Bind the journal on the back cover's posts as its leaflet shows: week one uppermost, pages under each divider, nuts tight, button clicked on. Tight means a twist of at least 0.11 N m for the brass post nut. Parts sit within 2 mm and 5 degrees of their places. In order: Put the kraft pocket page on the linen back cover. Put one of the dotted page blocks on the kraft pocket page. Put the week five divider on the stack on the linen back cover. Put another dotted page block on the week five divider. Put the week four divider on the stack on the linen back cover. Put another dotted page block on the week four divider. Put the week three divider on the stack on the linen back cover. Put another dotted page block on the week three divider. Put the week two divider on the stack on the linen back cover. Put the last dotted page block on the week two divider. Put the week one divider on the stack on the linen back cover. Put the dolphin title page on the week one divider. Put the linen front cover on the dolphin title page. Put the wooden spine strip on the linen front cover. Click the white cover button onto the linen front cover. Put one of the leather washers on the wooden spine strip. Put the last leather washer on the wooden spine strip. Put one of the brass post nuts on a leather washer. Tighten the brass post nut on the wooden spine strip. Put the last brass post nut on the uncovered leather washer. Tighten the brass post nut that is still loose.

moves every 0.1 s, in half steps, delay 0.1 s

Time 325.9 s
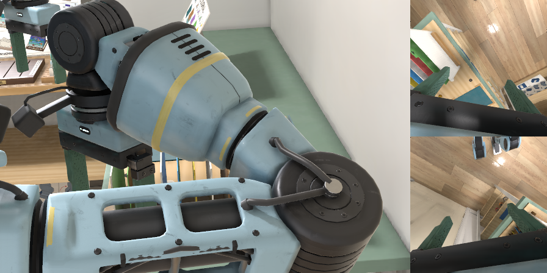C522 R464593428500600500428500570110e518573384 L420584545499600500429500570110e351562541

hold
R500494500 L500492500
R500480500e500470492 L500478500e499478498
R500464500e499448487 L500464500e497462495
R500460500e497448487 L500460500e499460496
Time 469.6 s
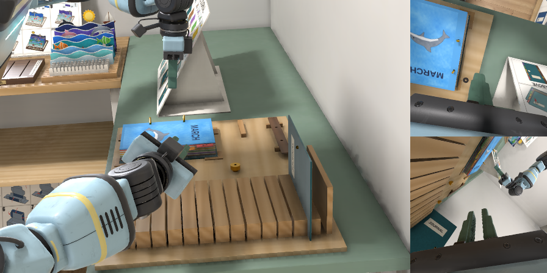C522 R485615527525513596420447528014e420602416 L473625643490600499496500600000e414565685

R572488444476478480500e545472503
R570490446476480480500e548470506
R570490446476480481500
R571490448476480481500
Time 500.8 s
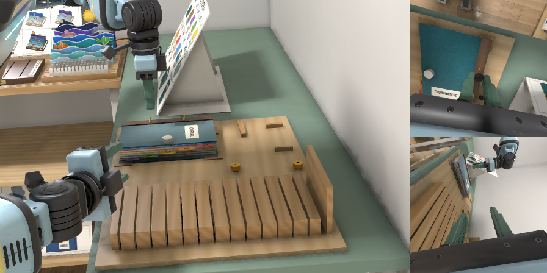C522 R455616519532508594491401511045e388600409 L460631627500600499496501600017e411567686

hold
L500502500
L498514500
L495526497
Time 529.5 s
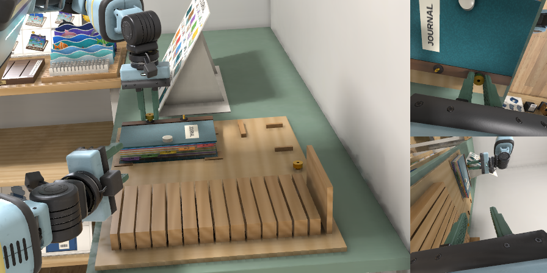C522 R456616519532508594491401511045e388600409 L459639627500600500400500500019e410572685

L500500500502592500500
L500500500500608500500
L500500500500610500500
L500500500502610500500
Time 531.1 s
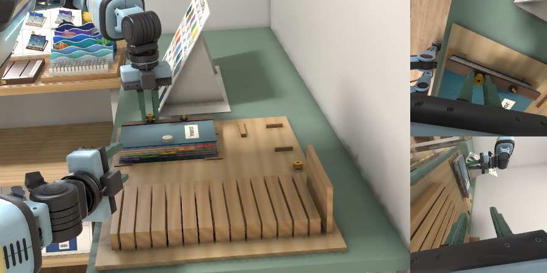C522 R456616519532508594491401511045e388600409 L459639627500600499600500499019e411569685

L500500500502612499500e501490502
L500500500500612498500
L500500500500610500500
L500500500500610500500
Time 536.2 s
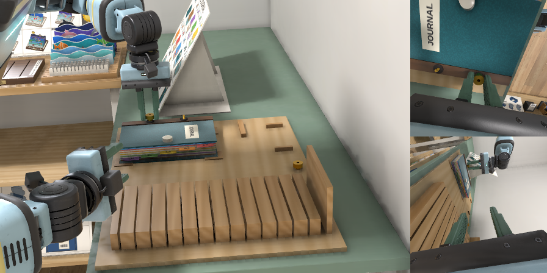C522 R456616519532508594491401511045e388601409 L459638627500600500400500499020e411571685

L500500500500592500500
L500500500500610500500e502492500
L500500500500610500500
L500500500500610500500
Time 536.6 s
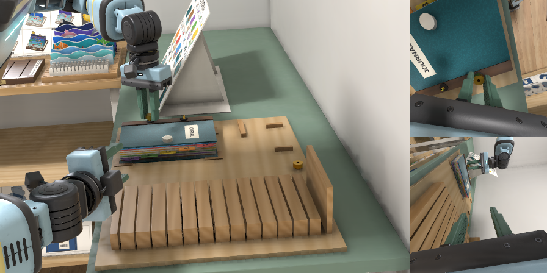C522 R456616519532508594491401511045e388600409 L459639627500600500427500568020e411570685

L500500500500610500500
L500500500500610500500
L500500500500610498500e502494499
L500500500500610498500
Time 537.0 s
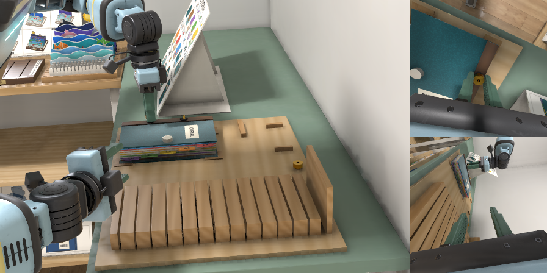C522 R456616519532508594491401511045e388600409 L459639627500600500502500600020e411570685

L500500500502610500500
L500500500502610500500
L500500500500610498500e502492499
L500500502500610498500
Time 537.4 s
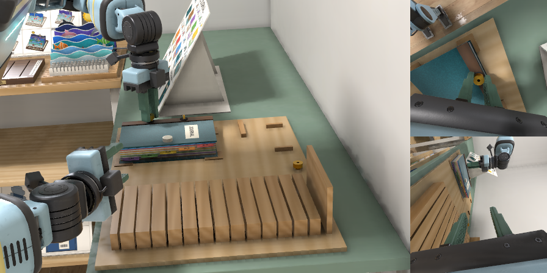C522 R456616519532508594491401511045e388600409 L459639627500600500575500566020e411569685

L500500502502610499500
L500500502502610499500
L500500502502610499500
L500500502500610498500e502492499
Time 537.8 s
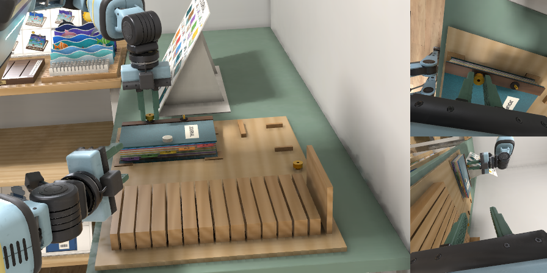C522 R456616519532508594491401511045e387600409 L459639627500600500599500489020e411569685

L500500500500610500500
L500500500500610498500
L502500500500610498500
L502500500502612500500
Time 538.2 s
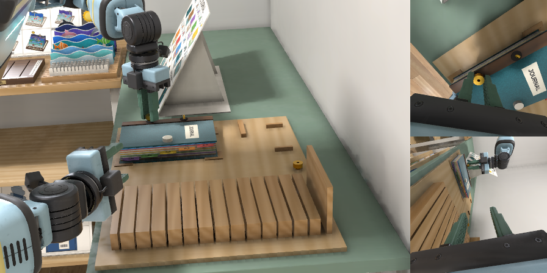C522 R455616519532508594491401511045e388600409 L459639627500600500558500419020e412568685

L502500500500612498500
L502500500500610498500e500492502
L502500500500610498500
L502500500500610500500
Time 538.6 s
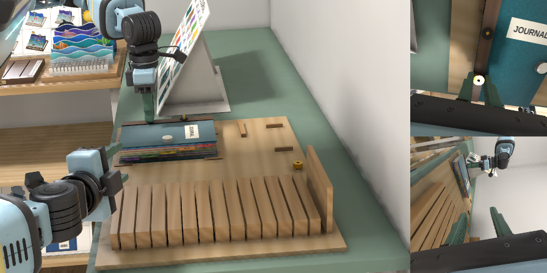C522 R455616519532508594491401511045e388601409 L459639627500600500478500402020e412567685

L502500500500602500515
L500500500500564498508
L500500500500522498500
hold
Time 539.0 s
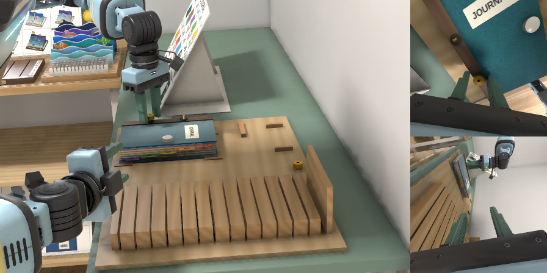C522 R456616519532508594491401511045e388600409 L459639627500600500435500424035e412567685

hold
hold
hold
hold
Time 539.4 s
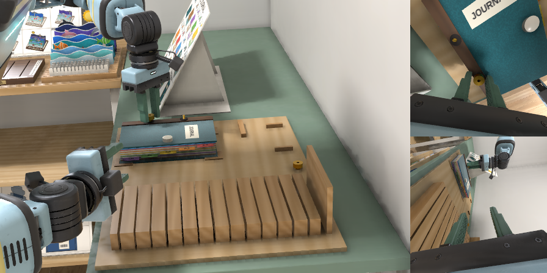C522 R456616519532508594491401511045e388600409 L459639627500600500435500424028e412567685

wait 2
L500500500500454500500
L500500500500408502500e502496500
L498500500500394502500
L500500500500392500500
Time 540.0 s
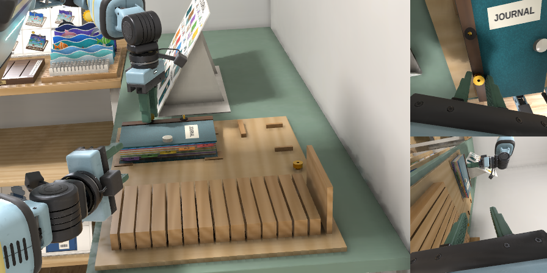C522 R456616519532508594491401511045e388600409 L459639627500600500483500401028e412567685

L500500500500390500500
L500500500500390500500
L500500500500392500500e500500500
L500500500500392500500
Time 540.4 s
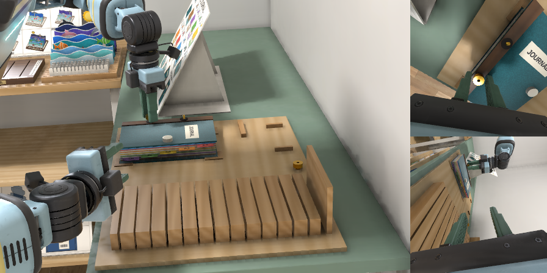C522 R456616519532508594491401511045e388600409 L459639627500600500561500421028e412568685

L500500500498390500500
L500500500498390500500
L500500500500392500500
L500500500500392502500e502498500
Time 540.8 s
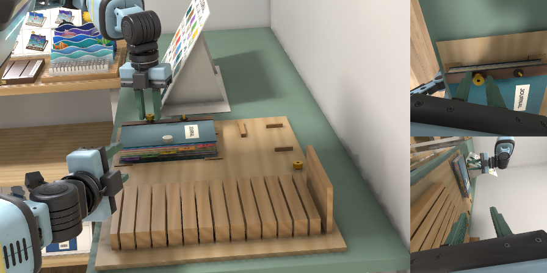C522 R455616519532508594491401511045e388600409 L459639627500600500600500492028e411569685

L500500500500390502500
L500500500500390500500
L500500500500392500500
L500500500500392500500
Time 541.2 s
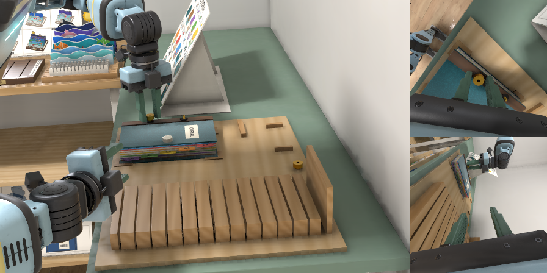C522 R456616519532508594491401511045e388601409 L459638627500600500574500568028e411569685

L500500500498392500500e500498498
L500500498498390500500
L500500500500390500500
L498502500500392502500
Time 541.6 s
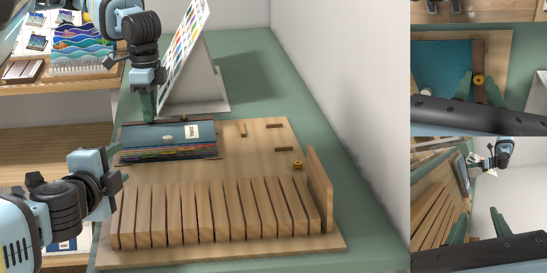C522 R456616519532508594491401511045e388600409 L459639627500600500500500600028e411570685

L500500500498392500500
L500500500498390500500e498498501
L500500500500390500500
L500498500500398500500
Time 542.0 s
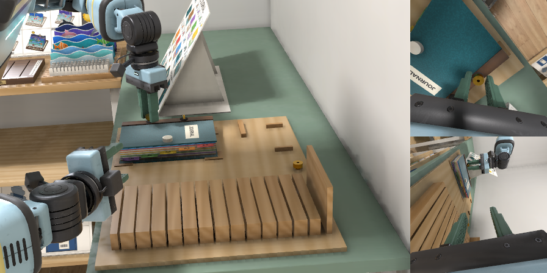C522 R455616519532508594491401511045e388600409 L459639627500600500426500568028e411570685

L500500500500438500500
L500500500500478500500
hold
L500500500500502500472
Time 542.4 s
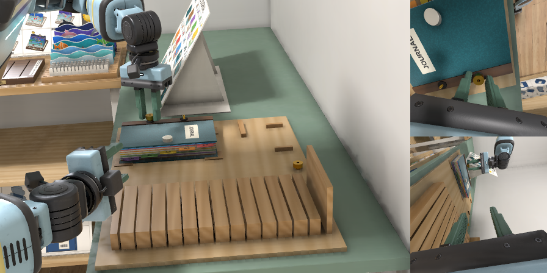C522 R456616519532508594491401511045e388600409 L459638627500600500410500544028e411571685

hold
L500500500500500500500
hold
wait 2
L500500500500546500500
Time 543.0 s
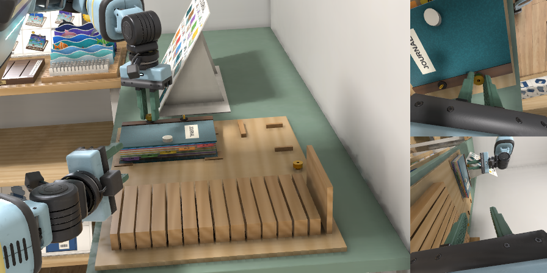C522 R456616519532508594491401511045e388600409 L459638627500600500410500545020e411571685

L500500500500594500500
L500500500500610500500e502492500
L500500500500610500500
L500500500500610500500
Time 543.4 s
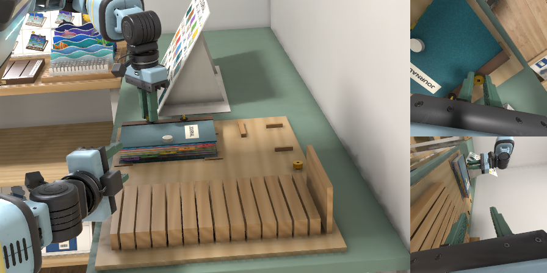C522 R456616519532508594491401511045e388601409 L459638627500600500457500590020e411570685

L500500500502610500500
L500500500502610499500
L500500500500610500500e502492500
L500500500500610500500
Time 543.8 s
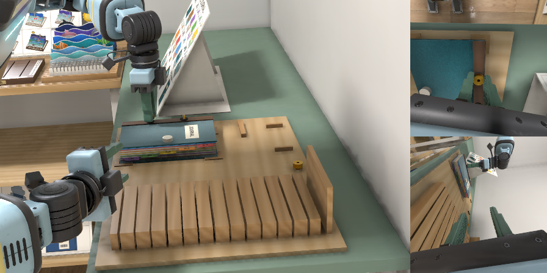C522 R456616519532508594491401511045e388600409 L459639627500600500537500593020e411569685

L500500500502610499500
L500500500502610499500
L500500500500610500500
L500500500500610500500e502492500
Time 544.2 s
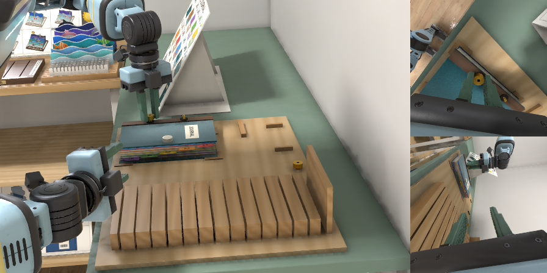C522 R456616519532508594491401511045e388600409 L459639627500600500594500535020e411569685

L500500500500610498500
L500500500500612498500
L500500500500612498500
L500500500500610498500
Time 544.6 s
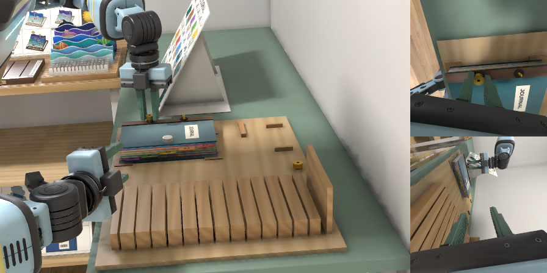C522 R456616519532508594491401511045e388600409 L459639627500600500588500453020e412568685

L500500500500610498500e500492502
L500500500500610500500
L500500500502604500500
L500500500500566498500
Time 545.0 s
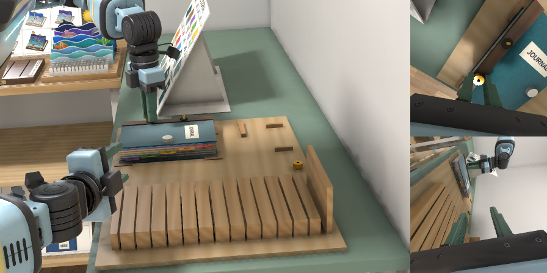C522 R456616519532508594491401511045e388601409 L459639627500600500526500404020e412567685

L500500500500524500500
L500500500500504500500
hold
L500500500500504500500
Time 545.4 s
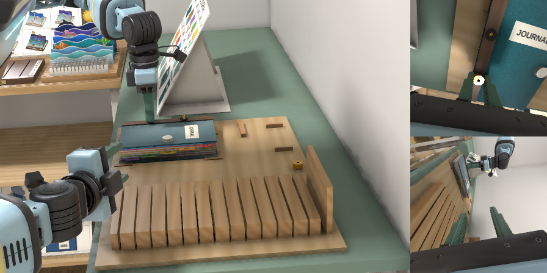C522 R456616519532508594491401511045e388600409 L459639627500600500507500400019e412567685

L500500500500528500500
L500500500500550500500
L500500500500538500500
hold
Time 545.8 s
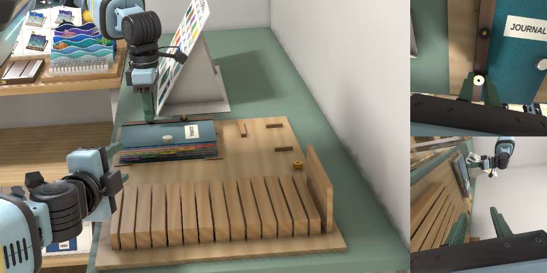C522 R456616519532508594491401511045e388600409 L459639627500600500484500401019e412567685

hold
L500500500500532500500
L500500500500556500500
L500500500500540500500
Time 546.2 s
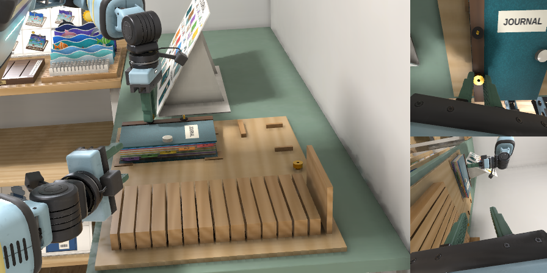C522 R456616519532508594491401511045e388600409 L459639627500600500468500405020e412567685

hold
L500500500500504500500
hold
hold
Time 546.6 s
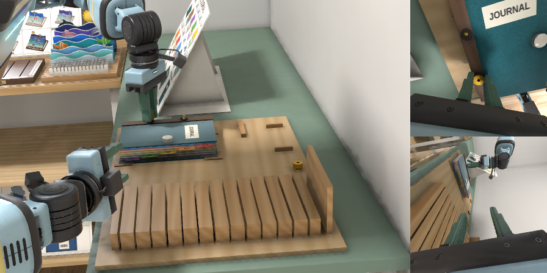C522 R456616519532508594491401511045e388600409 L459639627500600500457500410020e412567685

L500500500500500500514
L500500500500500500512
hold
hold
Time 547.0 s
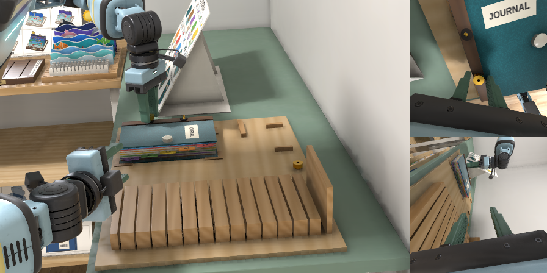C522 R456616519532508594491401511045e388600409 L459639627500600500457500410032e412567685

L502496499500494500500
L510476492500458500500e514488495
L525460482500422500500
L551470461500410500500
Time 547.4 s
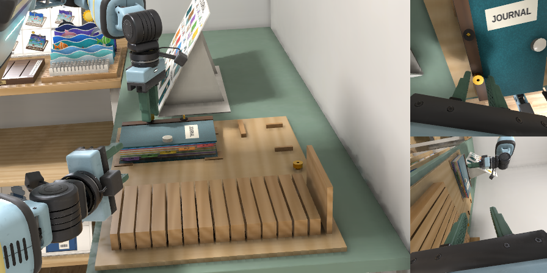C522 R455616519532508594491401511045e388601409 L461635625500600500477500403032e415566684

L576490443500414500500
L587500433500416500500
L590502432500416500500e591512436
L588500432498416500500e584508431
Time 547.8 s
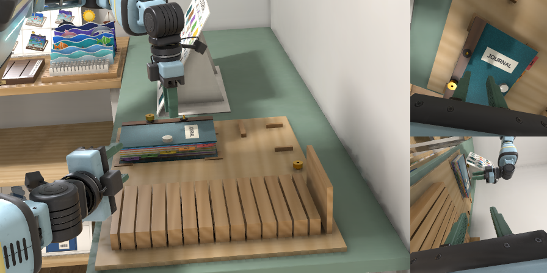C522 R456616519532508594491401511045e388601409 L478633613500600500541500409032e435569673

L590498432498416500500e576510427
L589500434500416500500e569512423
L587502433500416498500e564510417
L587500433500416498500e557508415
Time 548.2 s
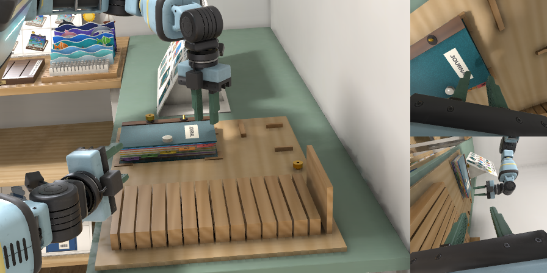C522 R456616519532508594491401511045e388600409 L498633599499600500588501452032e451571656

L589500436500418500500e552508408
L589500434498418500500e548506401
L587500435500418498500e542502393
L578500444500426498500e532498397
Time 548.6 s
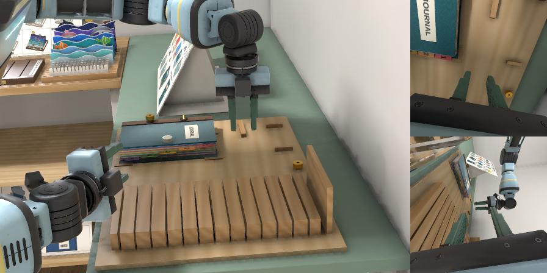C522 R456616519532508594491401511045e388600409 L517633585499600500599501513032e462572633

L569500449500436498500
L561504456500444498500
L550512465500460498500
L539522475500474498500
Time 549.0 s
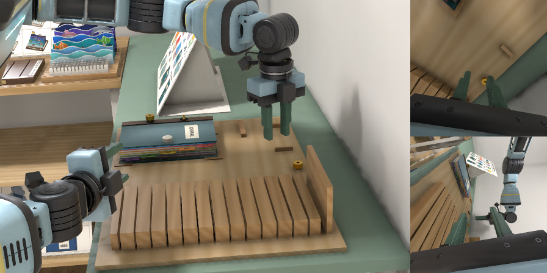C522 R456616519532508594491401511045e388600409 L532634574499600500583501556032e466572611

L532524481500480498500
L519516488500488498500
L509506496500496498500
hold
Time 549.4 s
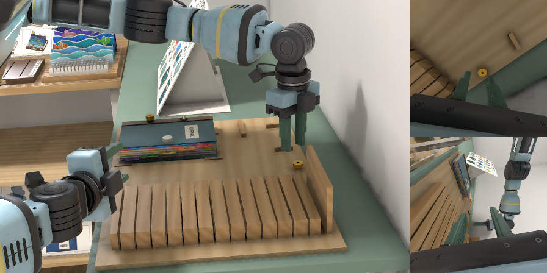C522 R456616519532508594491401511045e388600409 L537638570499600500575501566032e466572597

L501500502500500498500
hold
hold
L500500500
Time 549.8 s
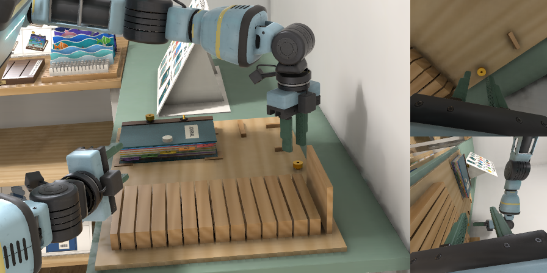C522 R456616519532508594491401511045e388600409 L537638570500600500575500566032e466572598

R500498500 L500498500
Re508500492 L500496500e506506518
Re514504487 Le510514527
Re516506486 Le510518525
Re516504486 L502498500e509516521
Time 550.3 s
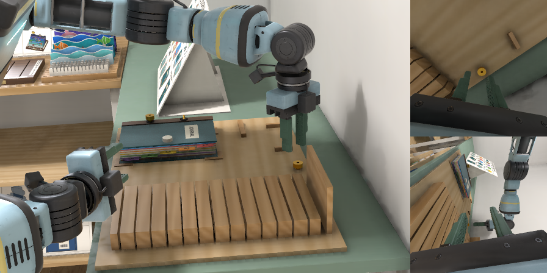C522 R455616519532508594491401511045e390601407 L537638570500600500575500566032e467575602

R500500500e516506487 Le508518518
Re513506491 L500500500e507516514
L500500500e504512509
hold
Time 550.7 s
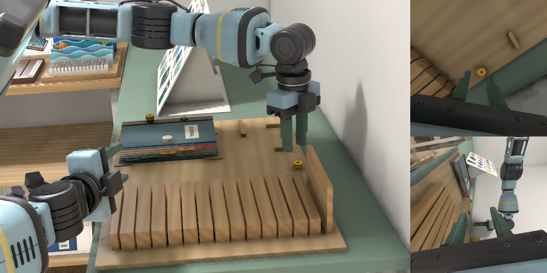C522 R456616519532508594491401511045e393602405 L537638570500600500575500566032e469578606

hold
hold
hold
L506534501
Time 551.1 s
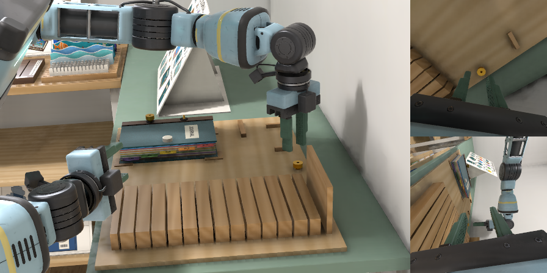C522 R456616519532508594491401511045e393602405 L537637571500600500575500566032e469578606

L511562505
R500502500 L510560502
L504538501
L500518500
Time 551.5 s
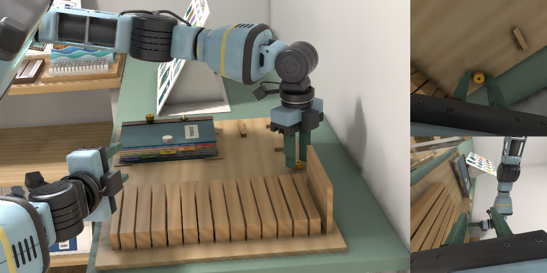C522 R456616519532508594491401511045e393602405 L539649571500600500575500566032e468583599

L501506502500500500500
hold
L500498498500500500468
hold
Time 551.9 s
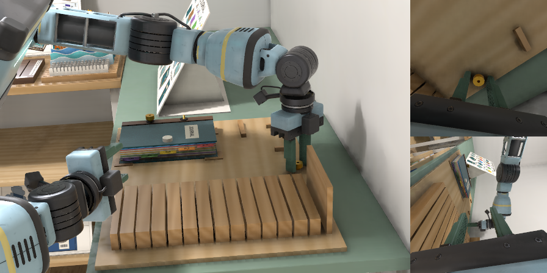C522 R455616519532508594491401511045e393602405 L539649571500600500575500566026e468583598

L500500500
hold
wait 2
L500466500
L500432500
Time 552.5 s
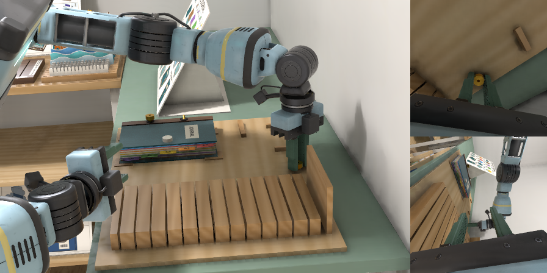C522 R455616519532508594491401511045e393602405 L539649571500600500575500566019e468582599

L497420505500496500500
L489430510500486500500
L475456525500466500500e503482577
L462486538498446501500
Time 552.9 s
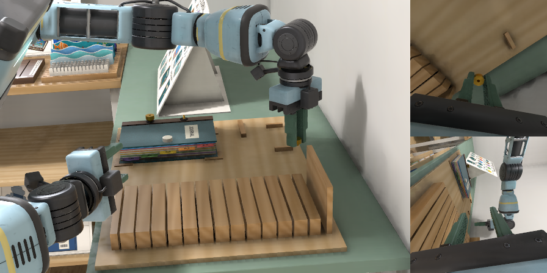C522 R455616519532508594491401511045e393602405 L538632572501600500569499572019e469576611

L453500546498436501500
L448500551500428502500
L440500559500416502500
L434500566498408501500e466510603
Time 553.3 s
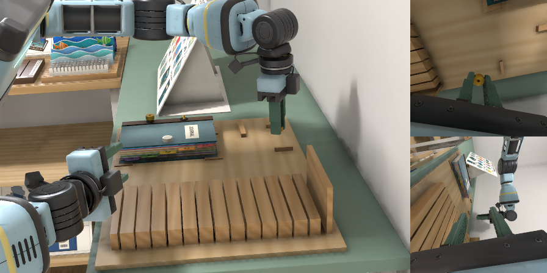C522 R456616519532508594491401511045e393602405 L527632583501600500525499597019e465579633

L429500569498402501500e458508601
L426502570497398503500e453510593
L426502572499396504500
L425500574500394502500
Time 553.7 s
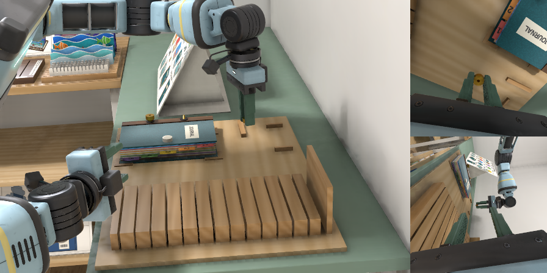C522 R455616519532508594491401511045e393602405 L511631598501600500453501588019e454581654

L423500575500392502500
L423500575500392502500e428502579
L425500574498394501500e426496572
L424502573498394501500e418492570
